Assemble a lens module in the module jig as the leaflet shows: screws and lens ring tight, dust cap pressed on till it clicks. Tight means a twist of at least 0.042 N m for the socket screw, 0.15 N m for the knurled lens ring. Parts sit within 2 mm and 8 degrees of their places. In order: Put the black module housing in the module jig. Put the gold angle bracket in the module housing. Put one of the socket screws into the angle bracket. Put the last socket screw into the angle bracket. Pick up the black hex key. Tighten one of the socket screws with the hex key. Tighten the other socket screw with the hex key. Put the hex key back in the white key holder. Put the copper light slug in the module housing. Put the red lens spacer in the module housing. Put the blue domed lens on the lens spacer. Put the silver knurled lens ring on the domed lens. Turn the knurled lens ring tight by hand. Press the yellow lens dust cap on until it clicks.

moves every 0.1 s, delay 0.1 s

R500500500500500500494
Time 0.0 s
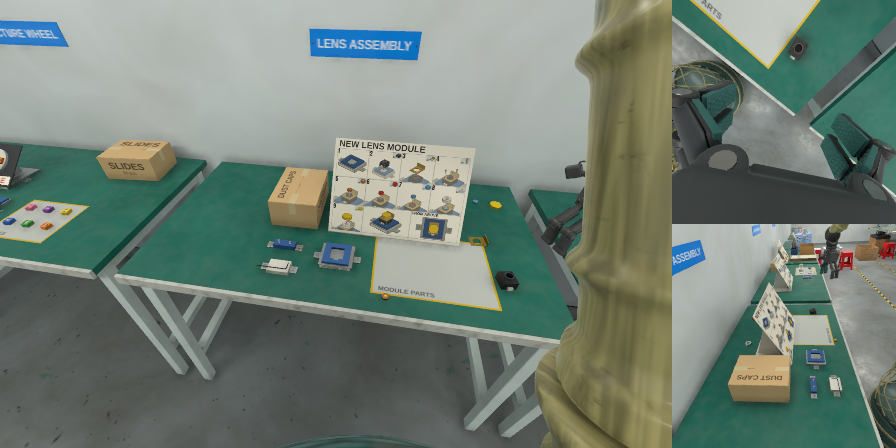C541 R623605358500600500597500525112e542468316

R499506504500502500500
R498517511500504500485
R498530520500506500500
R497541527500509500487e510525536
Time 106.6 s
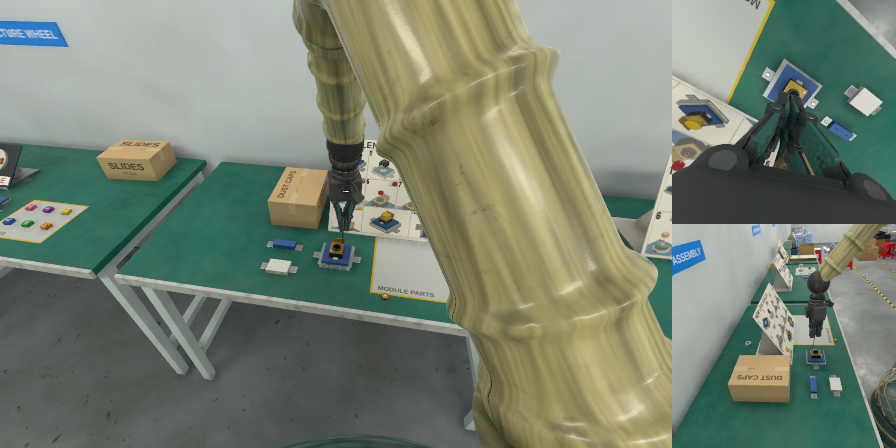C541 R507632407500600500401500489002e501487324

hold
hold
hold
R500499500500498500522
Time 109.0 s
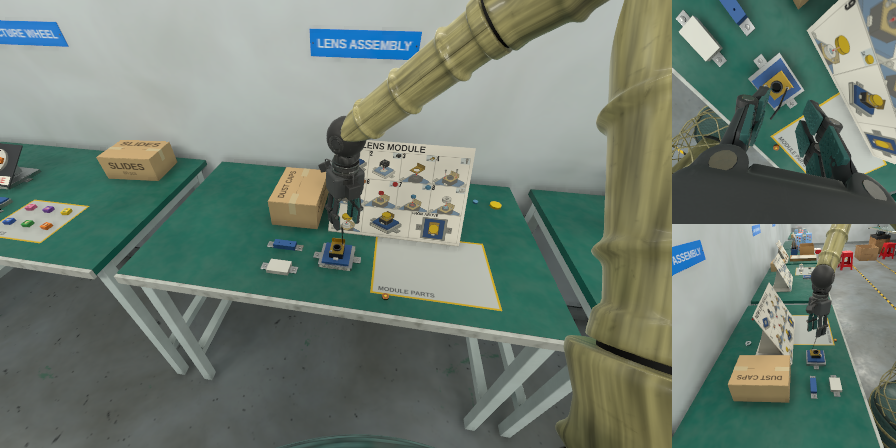C541 R507628406499600505577497564046e582495344

R500500499501444497500e529523510
R499500499501444497500
R500500499501445497500e524523508
R500500499501446497500
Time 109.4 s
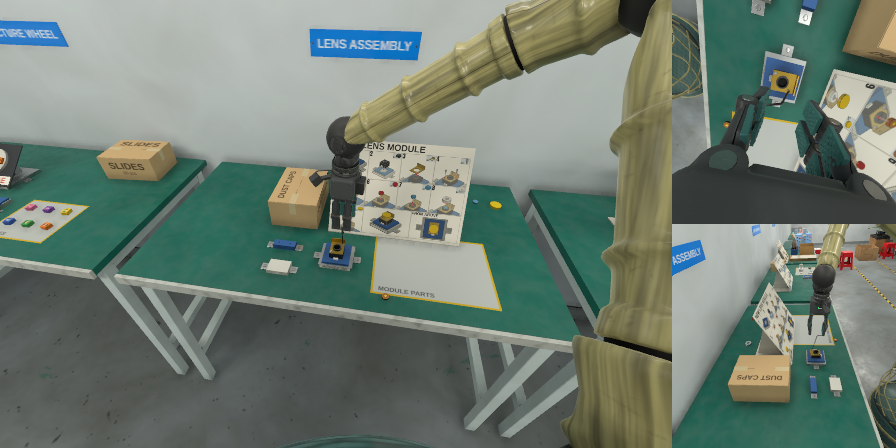C541 R507628405500600506502494600046e593505348

R500500499501446497500
R499500499501446497500e517519506
R499500499501446497500
R500500500501446497500e515518505
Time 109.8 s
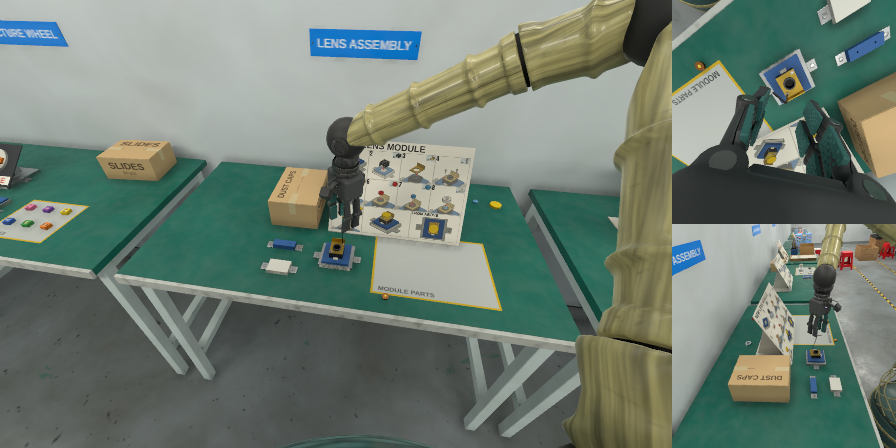C541 R507628405499600507428495569046e601513351

R500500499501447496500
R500500498501447496500e511516504
R499499499501458497500
R500500500501480499500
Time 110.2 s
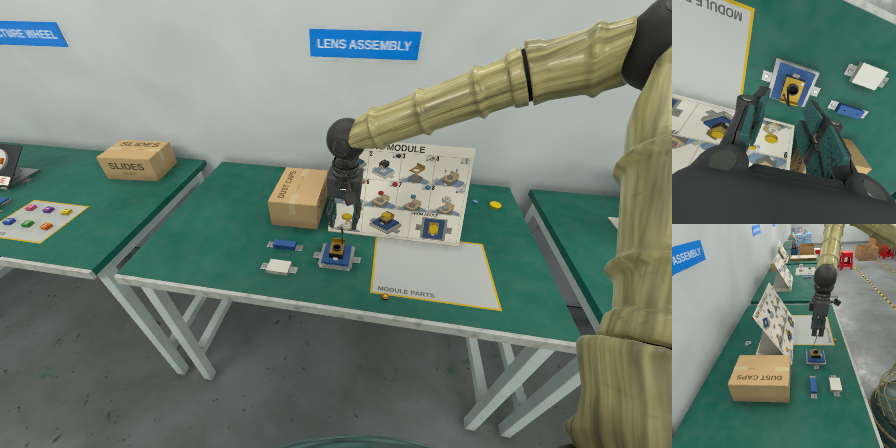C541 R507628405499600508400499497046e606519352

R499500500500495500500
hold
hold
hold
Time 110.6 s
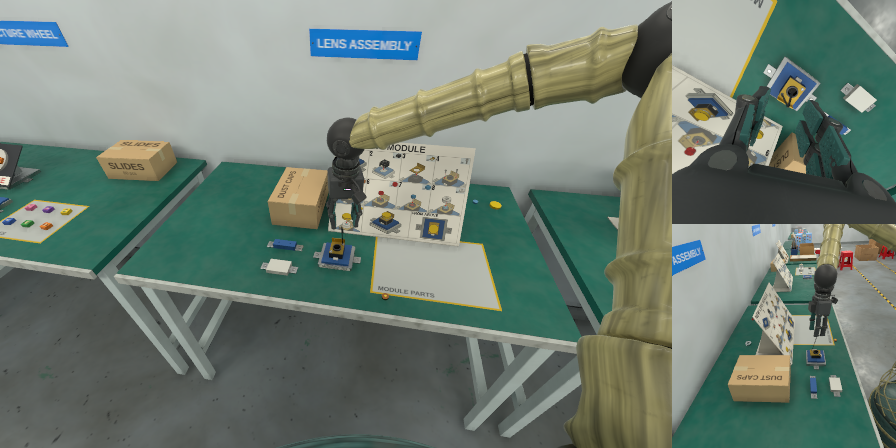C541 R507628405499600508401500487046e605520352

hold
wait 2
R498506499501498496494
R495512499501497493487
R494512499501497494500
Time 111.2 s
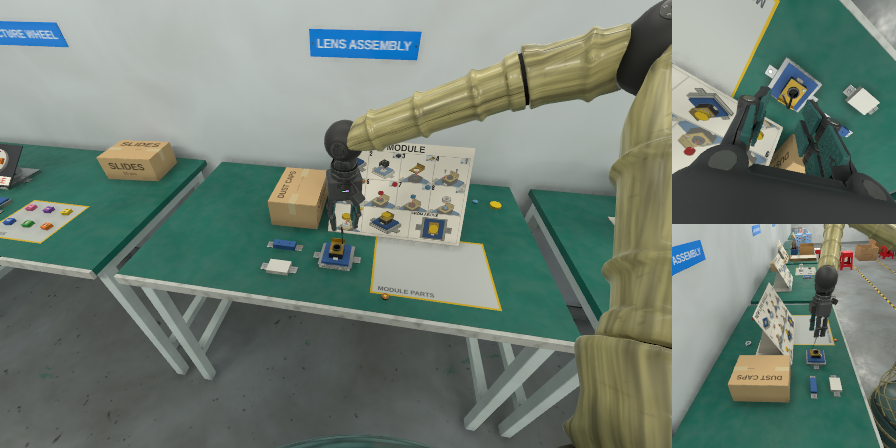C541 R506630405504600508401505485033e601519354

R497508499501498497494
R500504499
R500502500500500499500
R499501500
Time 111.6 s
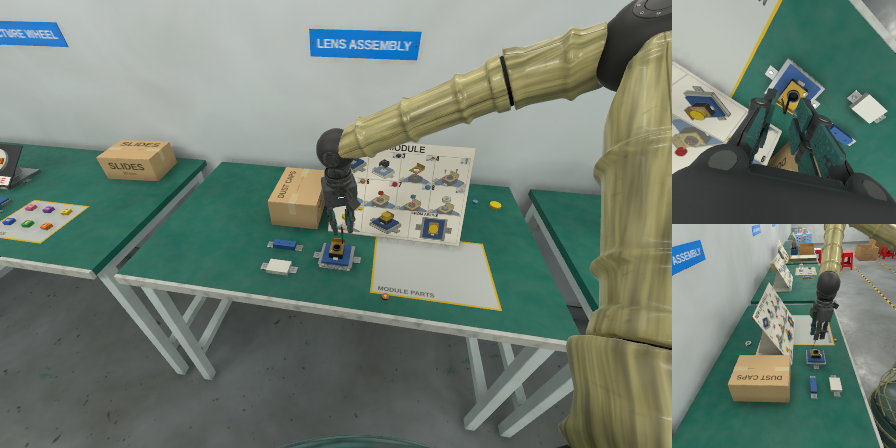C541 R505633405507599509402508483027e597518355

hold
R500500499500500500474
hold
hold
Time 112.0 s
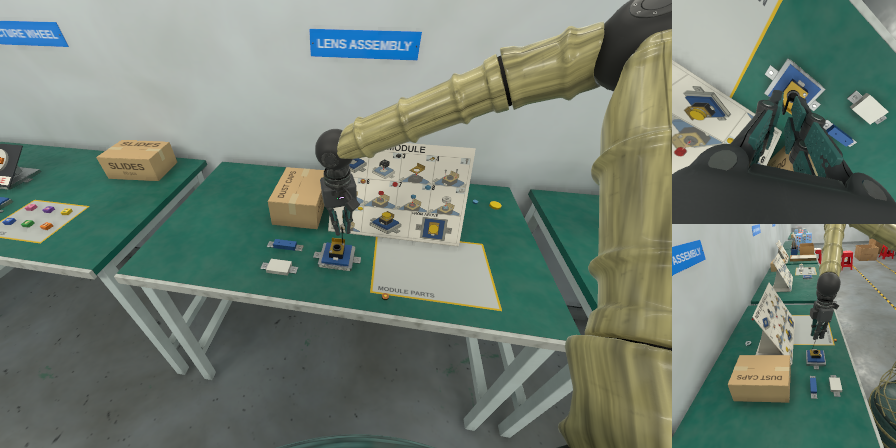C541 R505633404507599509402509483002e597518355

hold
hold
hold
R499500501500523503500e501501500
R498501503500546506500
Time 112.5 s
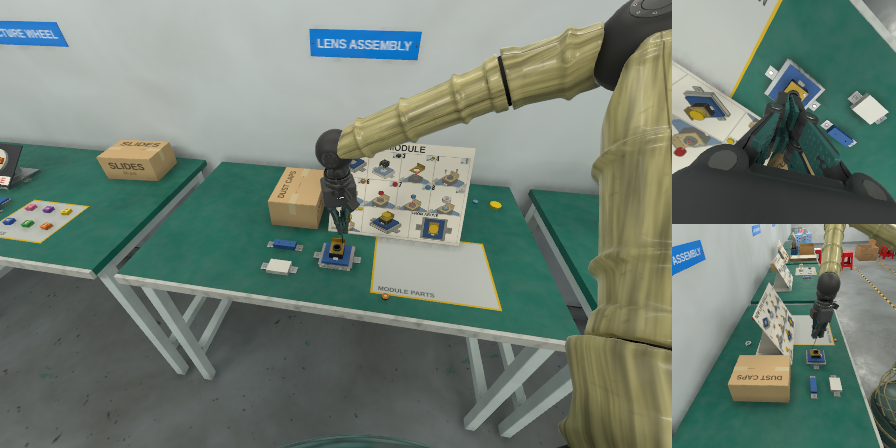C541 R505633404507599509401508488002e597519355

R497501505499555507500e494495499
R497500506498556506500e493494499
R498500506497555505500e491492499
R499500507497555504500e490490498
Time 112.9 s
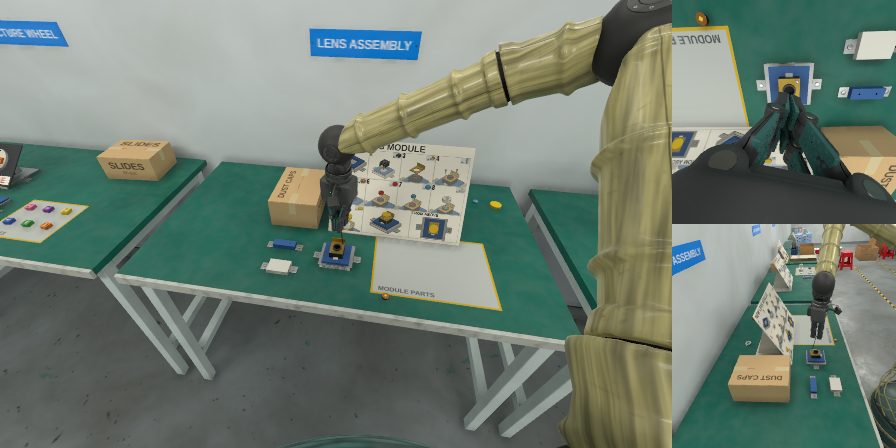C541 R504633407502600503424500564002e595515355

R499500506499556502500e485487497
R499501505500556500500e480482496
R499501505500555499500e476480495
R500501505500555499500e474479494
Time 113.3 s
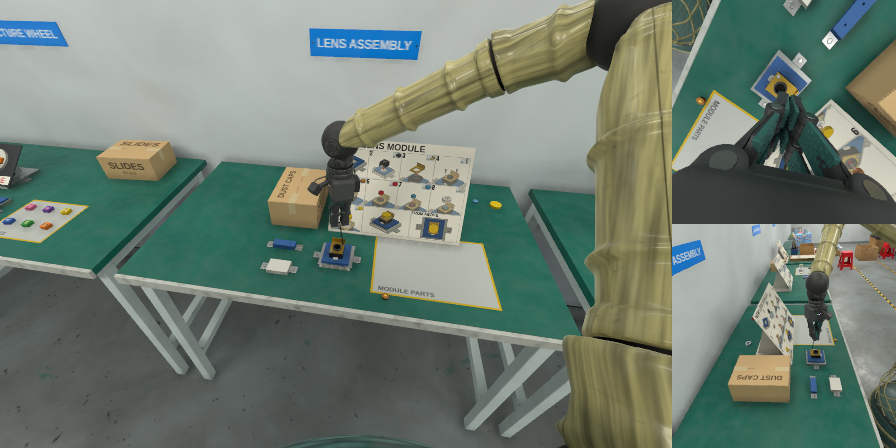C541 R504633409499600500497500600002e587509353

R502501505500556499500e474479493
R503501504500556499500e473479492
R503501503500555500500
R504501502499555500500
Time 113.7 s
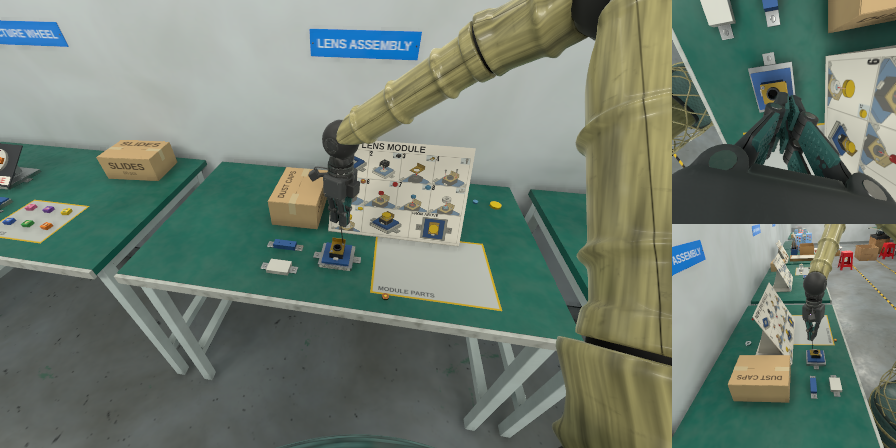C541 R505633411500600500573500568002e576499349

R505501501499555499500e468481490
R505501500499555499500e467482490
R505501499499556499500e465483489
R504501498499556499500e463484488
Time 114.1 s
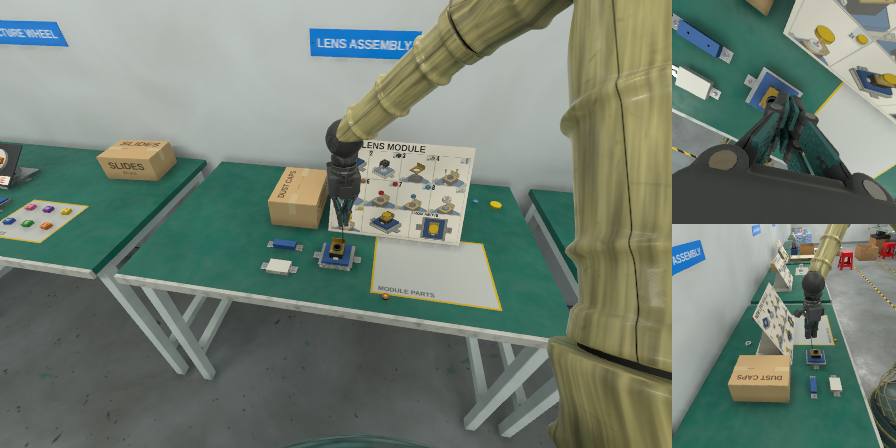C541 R507633412500600500600500502002e565493346

R504501496500555500500e462485487
R503501495500555500500e462487487
R502501495500555500500e461490487
R501502495499555500500e459492487
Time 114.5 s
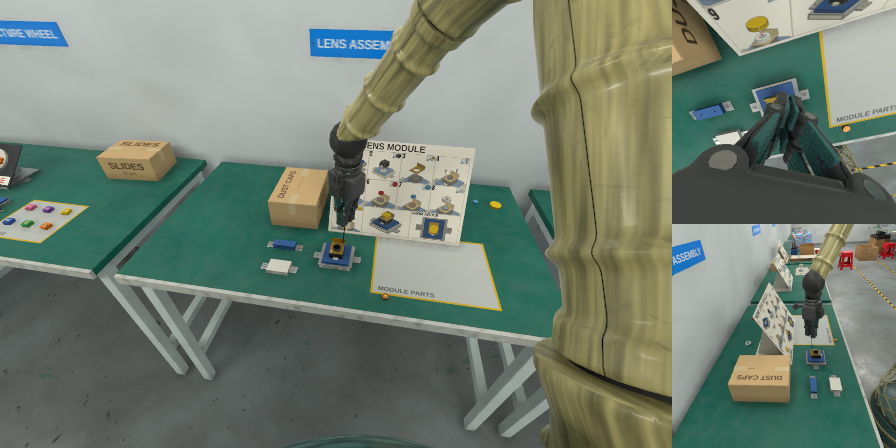C541 R509633411500600500559500419002e545485339

R500502494499555499500e458494487
R500502494500555499500
R499502494500555499500
R497502495500556500500
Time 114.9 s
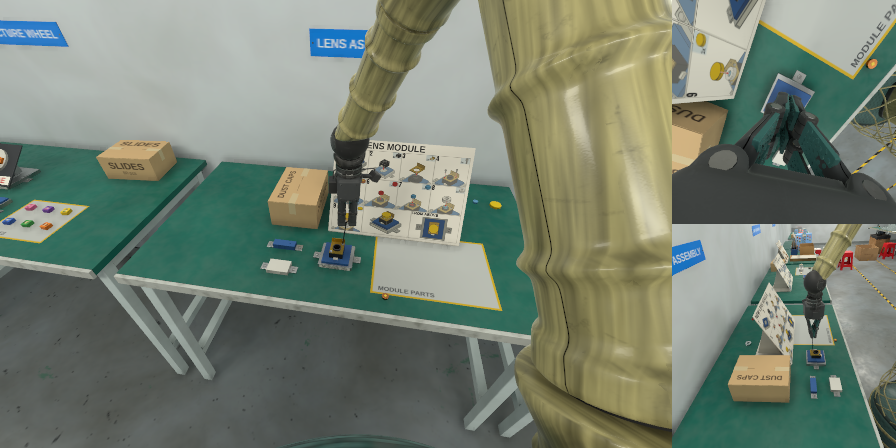C541 R509633409500600500490500401002e532483334

R496502495500556499500e455503487
R495502496499555499500e455506487
R495502497500555500500e454510487
R494502498500551500500e457511488
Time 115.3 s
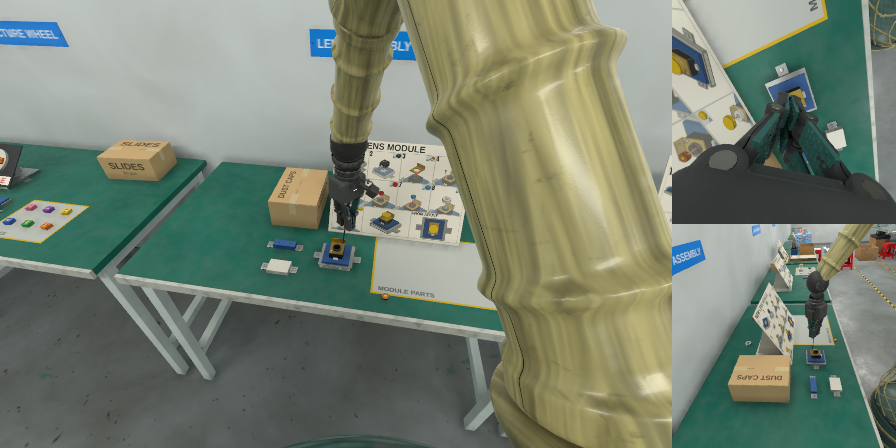C541 R508633407500600500413500451002e507485327

R496502499500532500500
R498502499
hold
hold
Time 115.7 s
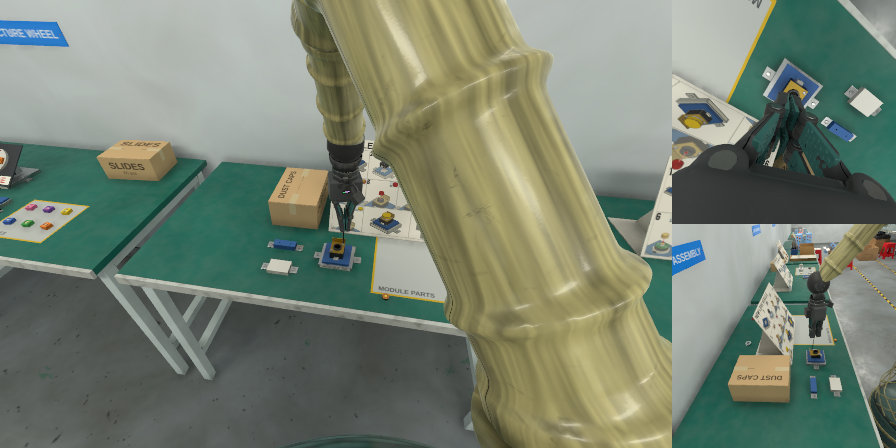C541 R507633407500600500401500488002e501487324

R499502499500499500514
hold
hold
hold
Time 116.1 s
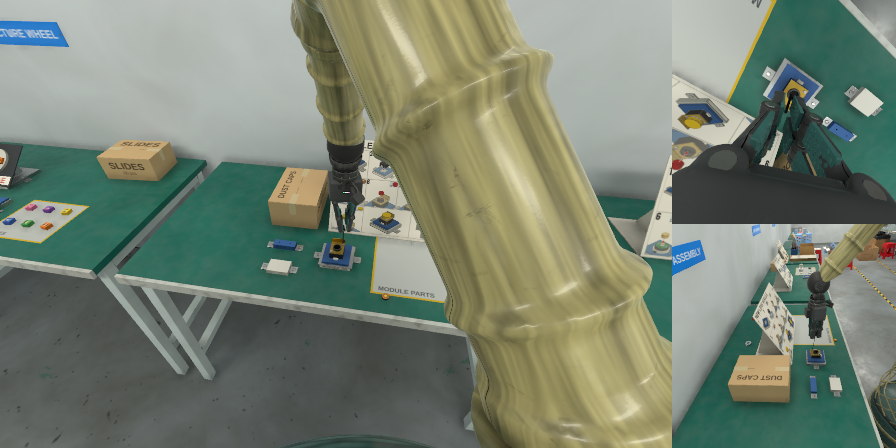C541 R507633407500600501401500487020e501487325

R499499499500498500522
R499496499500486500500
R500492499500472500514
R501490500500458500500
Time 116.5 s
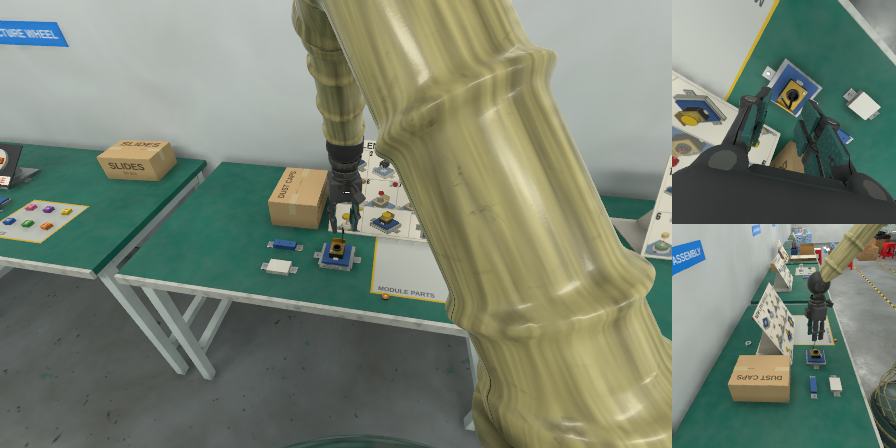C541 R507632407500600500404500473045e505485325

R500489500500448500500e542486506
R500492499500444500500e547488508
R500496499501444500500e546492509
R500498499501444500500e544496510
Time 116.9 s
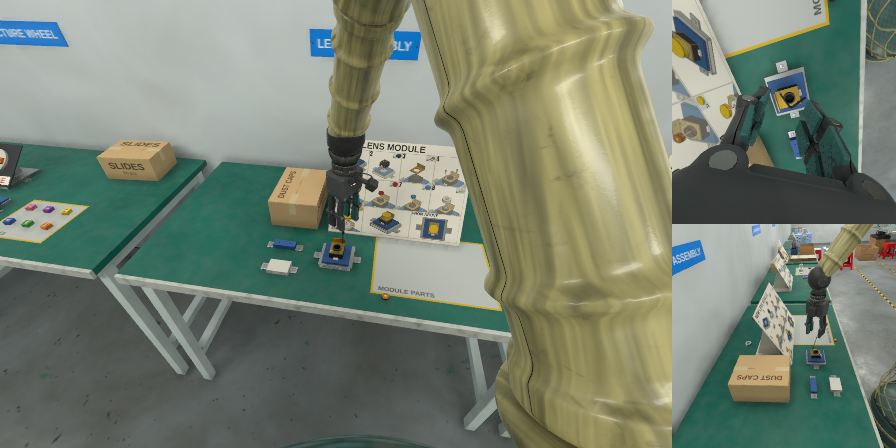C541 R507628406500600501451501413046e523480328

R499498499501444500500
R499499499501444499500
R500500499501443499500e543504513
R500500499500443499500
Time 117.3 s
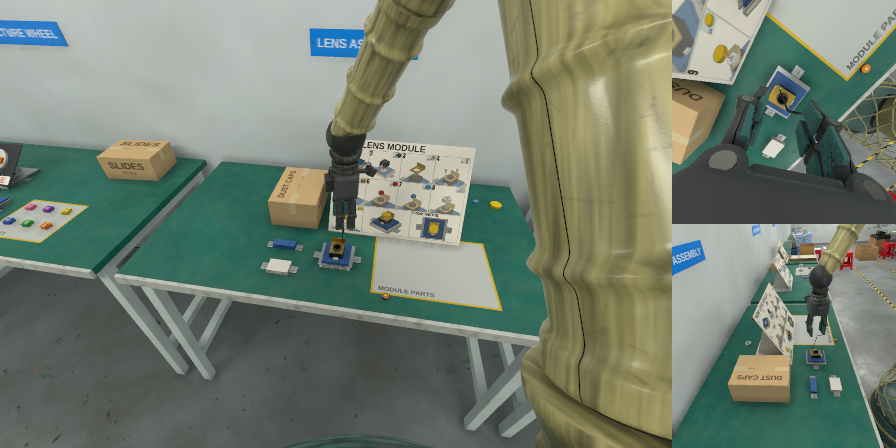C541 R507628406500600502534502406046e542480333

R500500500500444499500
R500500500501444499500e543511513
R500499499501444499500
R500500499501444498500e542515513
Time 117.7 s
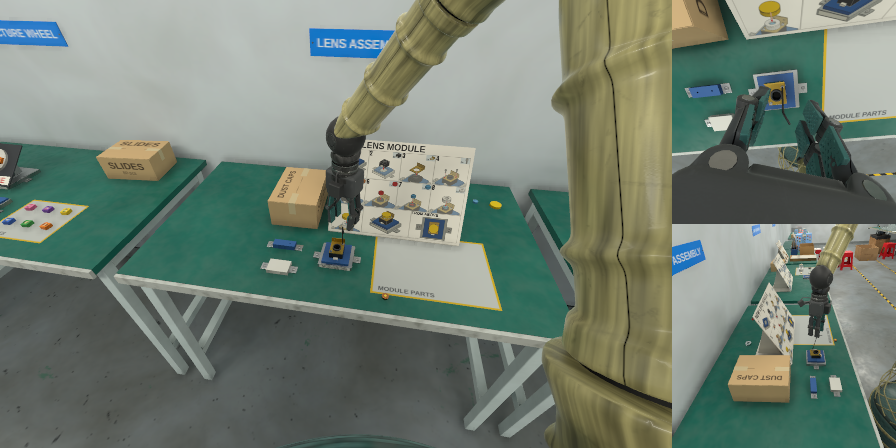C541 R507628406500600503589502455046e556483337

R500500499501444498500
R500500499501444498500
R500500499501444498500e537521511
R499500499501444498500
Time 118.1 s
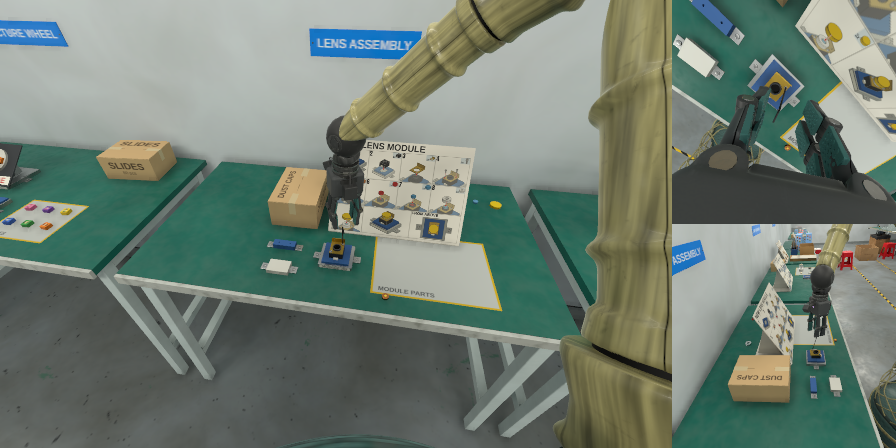C541 R507628406500600504588498548046e577493343

R500500499501444498500
R500500499501444497500e530523510
R499499499501444497500
R500500499501445497500
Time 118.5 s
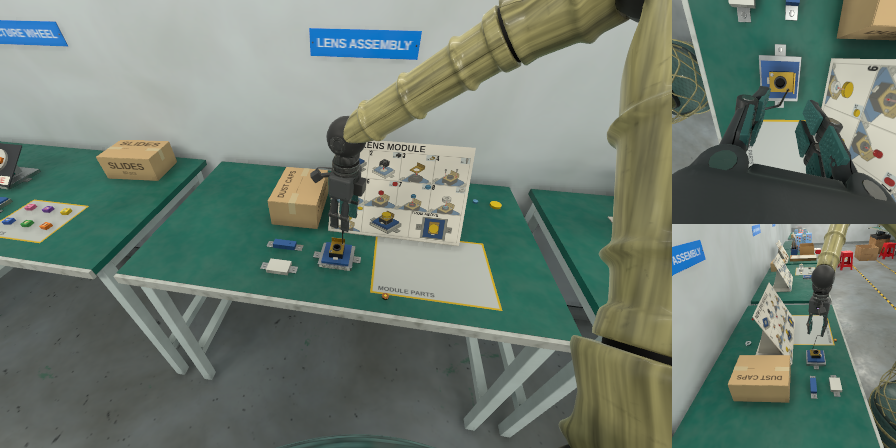C541 R507628405500600506521495598046e590502347

R500500499501445497500e522521507
R499500499501446497500
R500500500501447497500e518519506
R500500499501446497500
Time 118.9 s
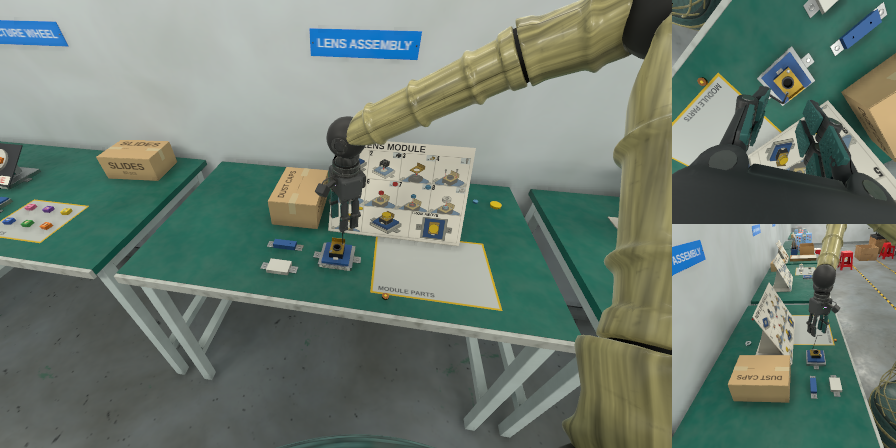C541 R507628405499600507442494581046e598511350

R500500499501446497500e515518505
R500500499501446496500
R499500499502447496500e512516504
R499500499501461497500
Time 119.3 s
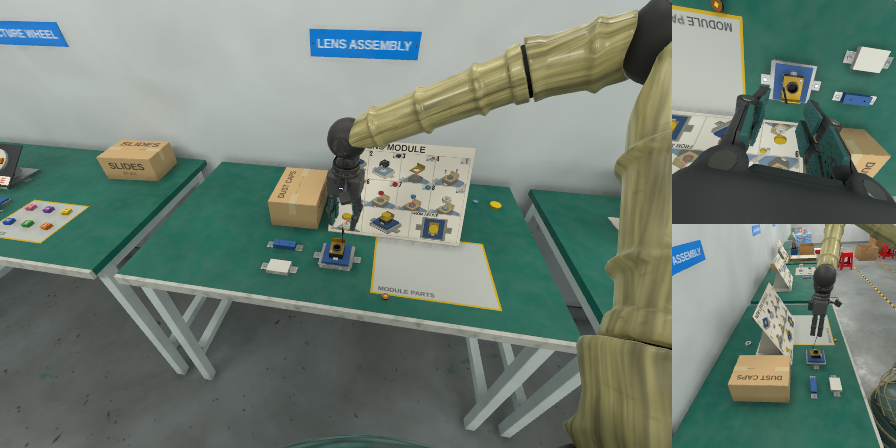C541 R507628405499600508401498513046e604518352

R500500499500482499500
hold
hold
hold
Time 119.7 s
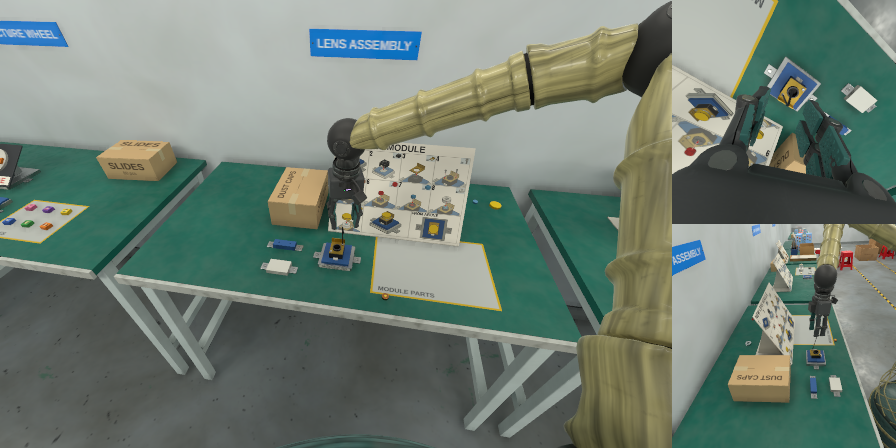C541 R507628405499600508401500487046e605519352

hold
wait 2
R498506499501500498494
R497512498503499496487
R496512498
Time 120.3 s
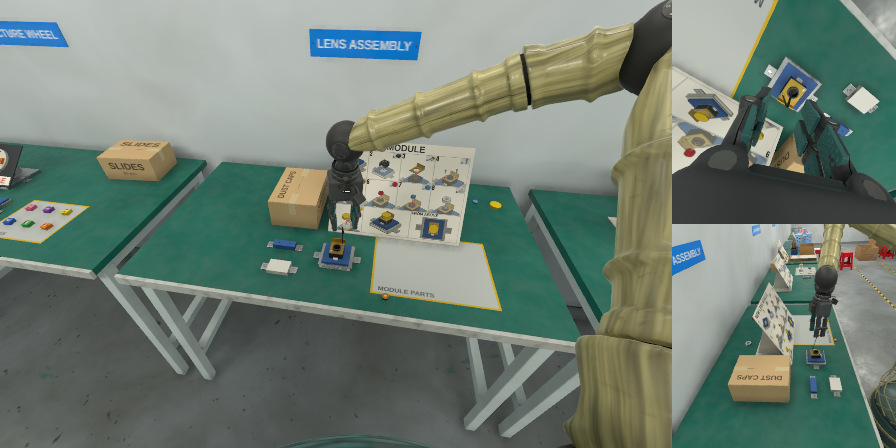C541 R506631404502600510401503487033e602519353

R498508499501500498493
R500505499
hold
R499500500
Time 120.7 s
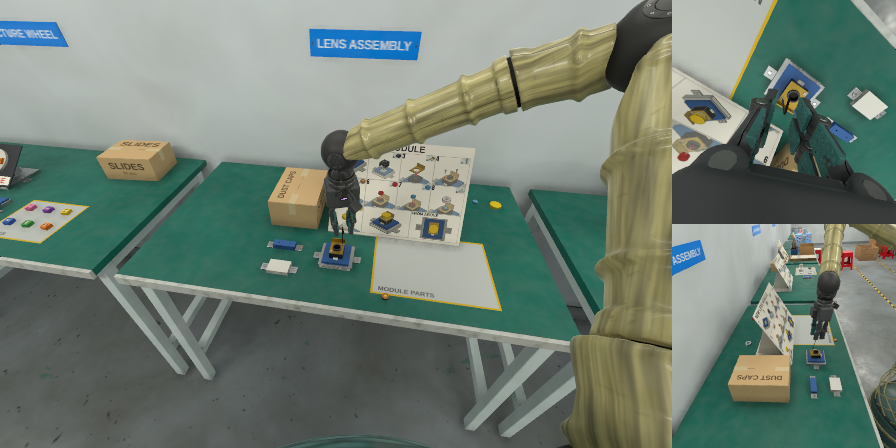C541 R506633404503599510401505487026e600519354

R499500500501500500474
R500500500
hold
hold
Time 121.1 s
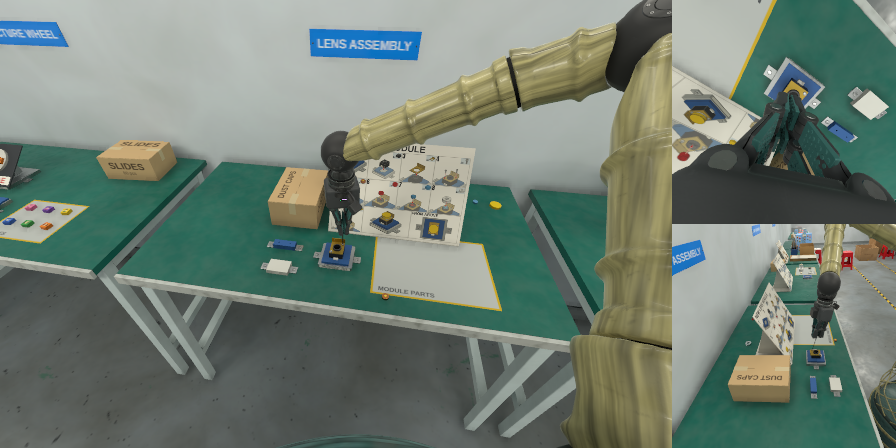C541 R506633404503599511401505487002e600518354

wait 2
R498500501498523503500e496500501
R496500503497546505500
R496500505497554505500e489494501
R496500506497554504500e489494501
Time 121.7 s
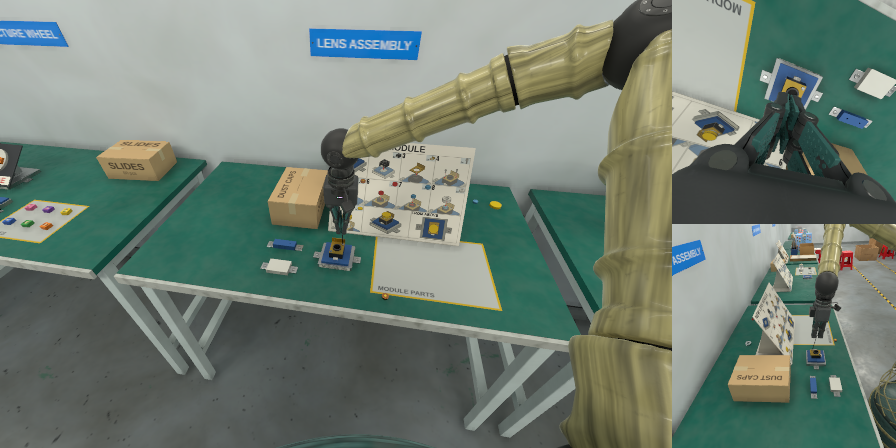C541 R505633405502600507405500530002e597517354

R498500506496555504500e487493501
R498500507496555503500e485490500
R498500506498555501500e482486498
R498500505499555500500e478482496
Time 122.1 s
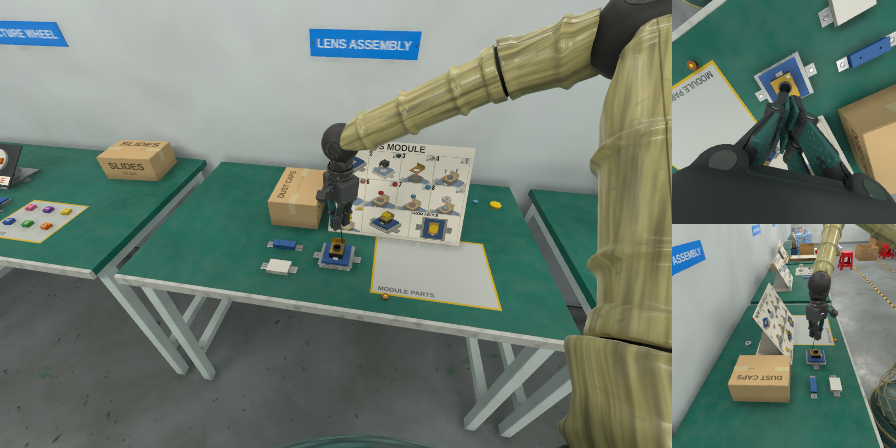C541 R504633408500600500459500591002e591512354

R499500505500555500500e477480494
R500500504500555499500e476480493
R501500504500555499500e474479493
R502500504500555500500e473479492
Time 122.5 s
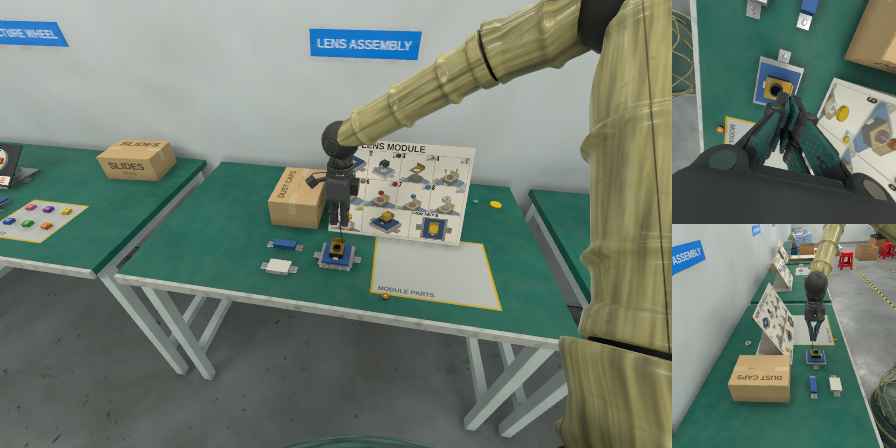C541 R504633410500600500540500592002e580503351

R503500504500555500500e472479491
R504500503500555499500e470480490
R505500502500555499500e468480489
R505500500500555499500e466481488
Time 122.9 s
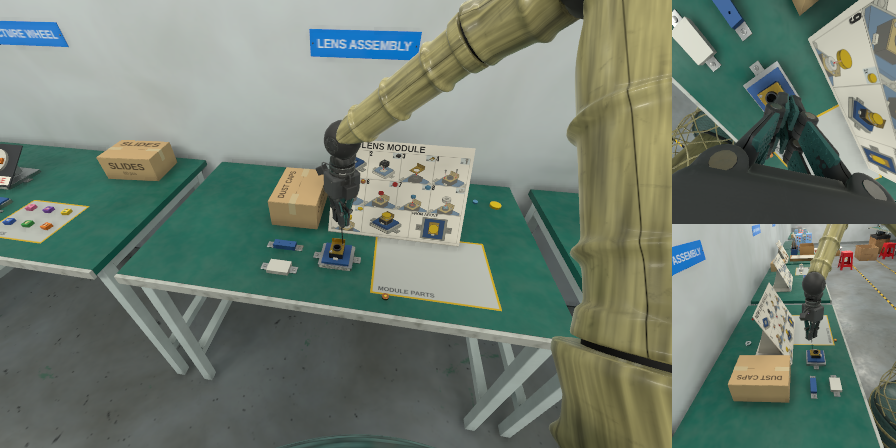C541 R506633412500600500595500532002e568495347

R504500499500555500500e465483488
R504500498500555500500e464484487
R504500497500555500500e463486487
R504500496499555500500e462488487
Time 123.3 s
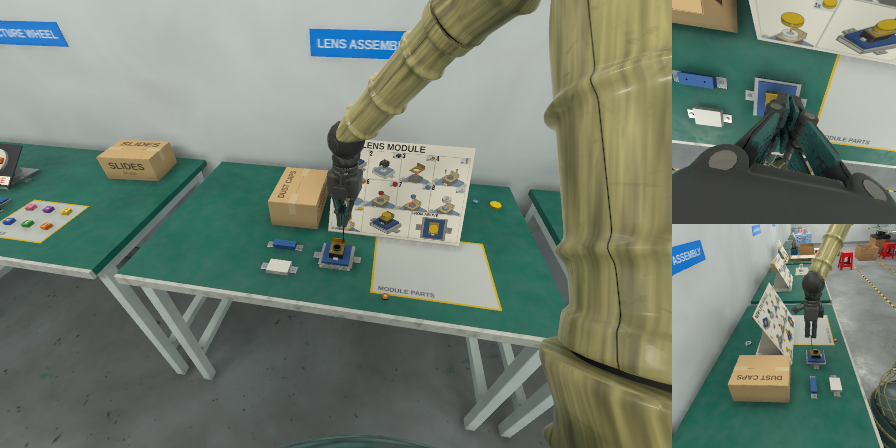C541 R508633412500600500587500450002e552487341

R503501496499555500500e461490487
R501501496500554499500e460492487
R501501495500554499500
R500501494500555499500
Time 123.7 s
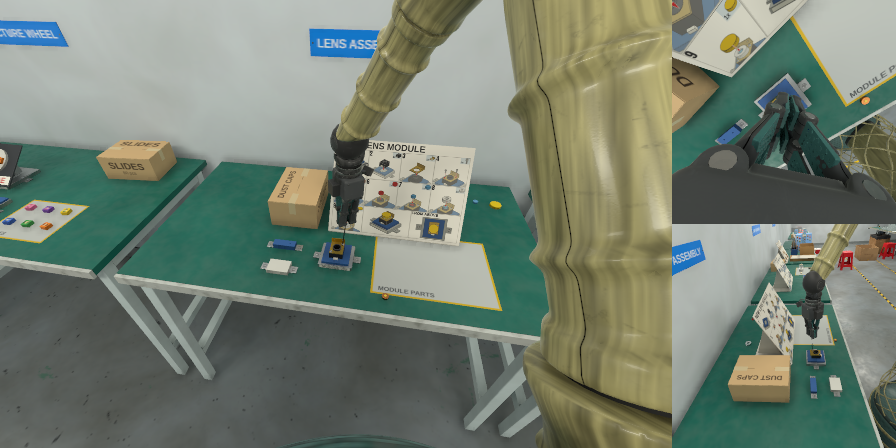C541 R509633410499600500532500405002e540485337

R499501495500555499500
R498501495500555499500e456501486
R497501496500555499500e458504487
R497501497500554500500
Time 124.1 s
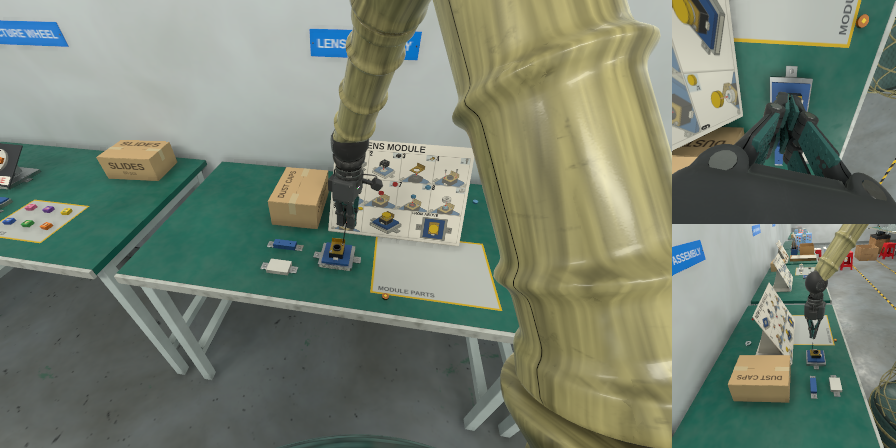C541 R509633408500600500450500413002e521483331

R496501497500550500500
R495501498500547500500e462509489
R496501499500534500500e478506494
R498501500500515500500e494503499
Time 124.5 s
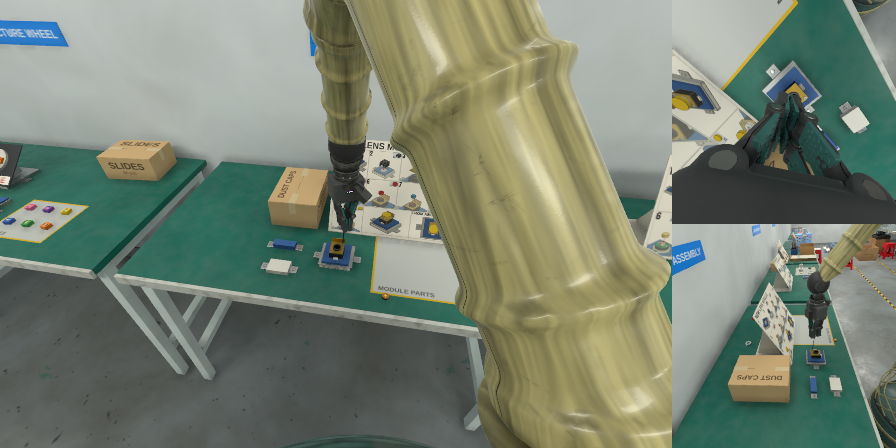C541 R507633407500600500404500473002e504486325

hold
hold
R500501500500499500514
hold
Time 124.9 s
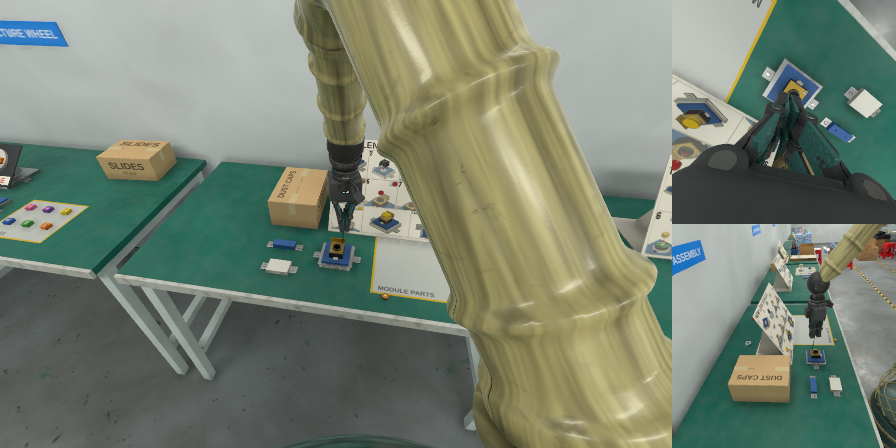C541 R507633407500600500401500486002e502487325

hold
R500500499
R500499499500499500522
R500497500500491500500
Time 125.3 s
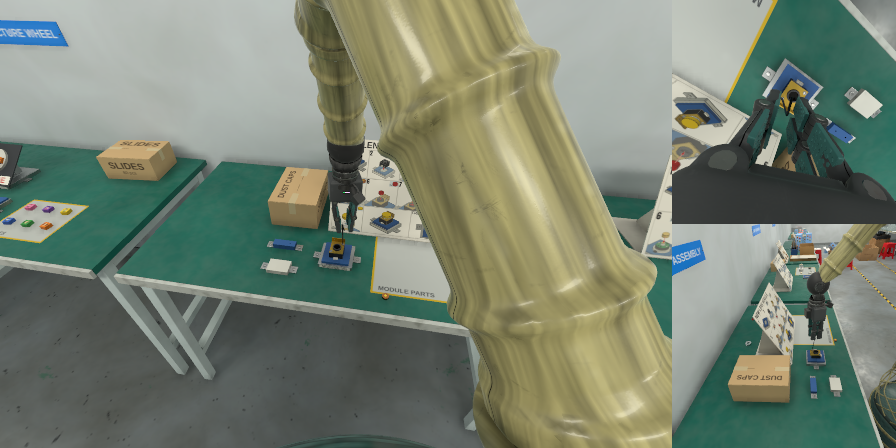C541 R507633407500600500401500486024e502487325

R500493500500478500514
R500490499500463500500
R500489499501451500500e538486505
R500491499501445500500e545487507
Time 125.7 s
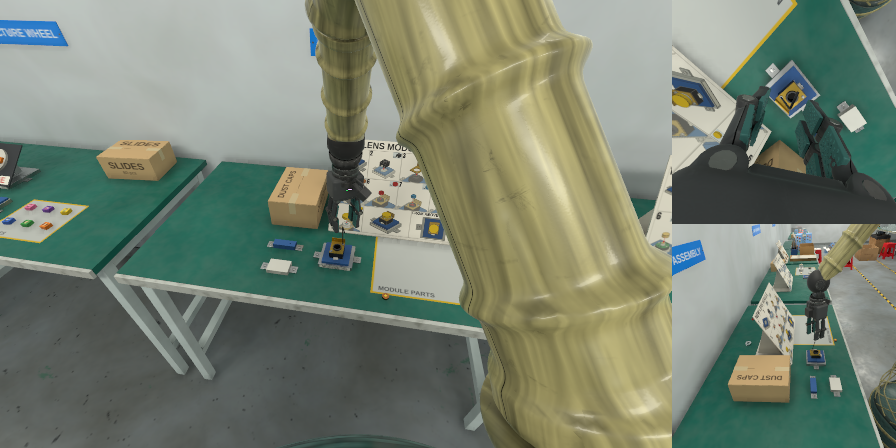C541 R507630407500600500415500447046e513482326

R500495499500444500500e545491509
R500497500500444500500e544495510
R499498500501444500500
R500499499501444499500e543500512
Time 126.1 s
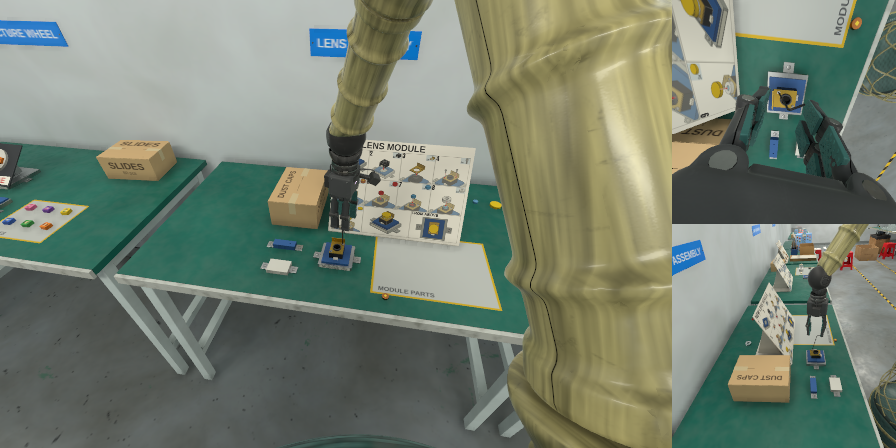C541 R507628406500600501474501403046e527480329

R500500499501444499500
R500500500501444500500
R500500499501444499500e544508512
R499499499501444499500
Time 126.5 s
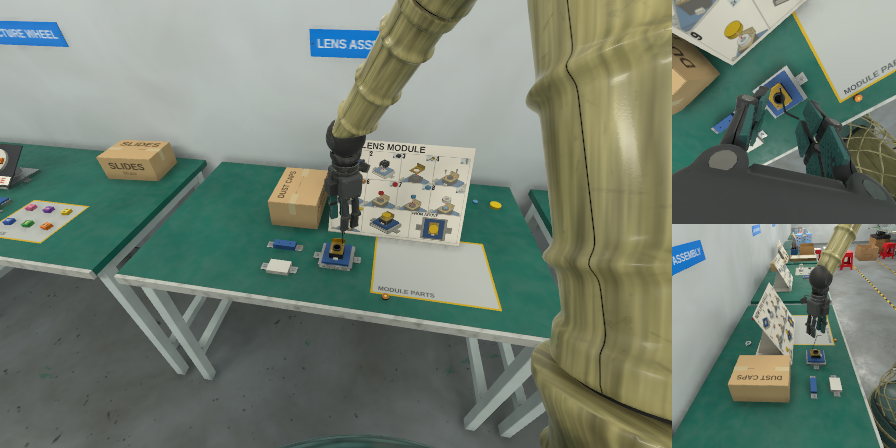C541 R507628406500600502556502417046e546481334

R500499499501444499500
R500500499501443498500
R500500499501443498500e540518513
R499500499501444498500
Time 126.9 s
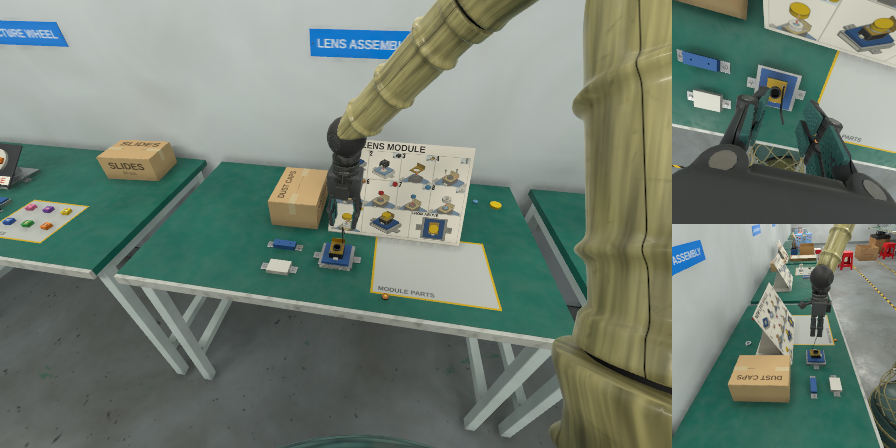C541 R507628406500600504600500501046e568488341

R500500499501444498500e538521512
R500500499501444498500
R500500499501444498500e534523511
R500500499501444497500
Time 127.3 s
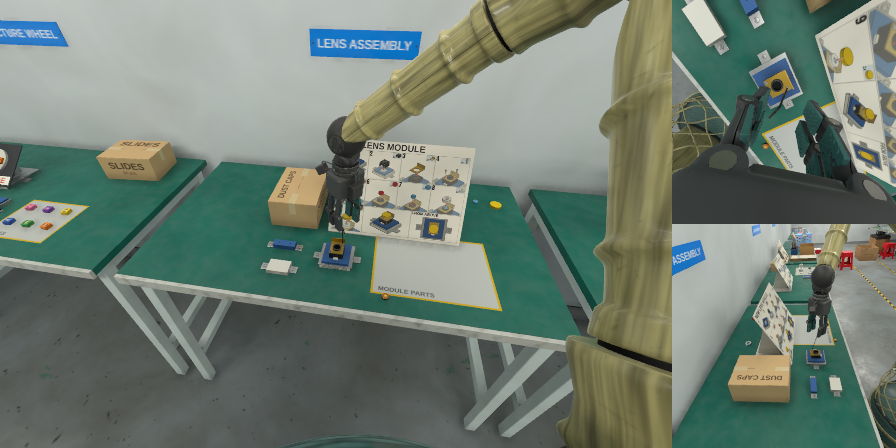C541 R507628406499600505565497576046e584497345

R500500499501444497500e527523509
R499500499501444497500
R500500499501445497500e522522507
R500500499501446497500
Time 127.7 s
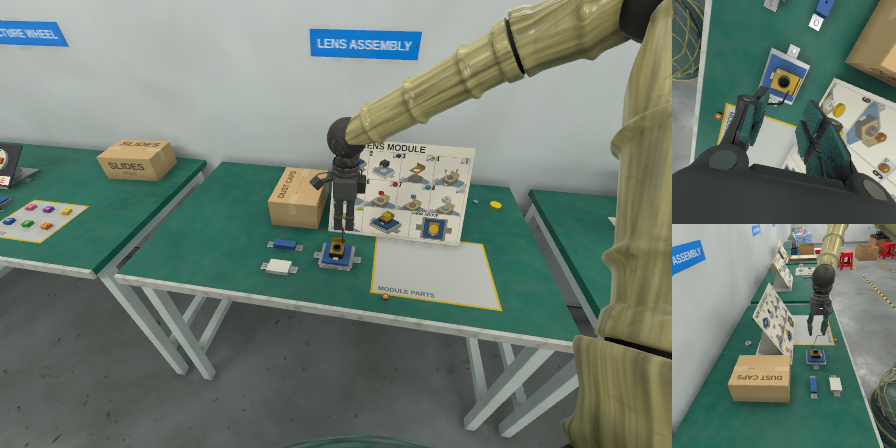C541 R507628405499600506485494599046e595507349

R500500499501447497500e518519506
R499500499501447497500
R499500500501446497500e515518505
R500500499501446497500
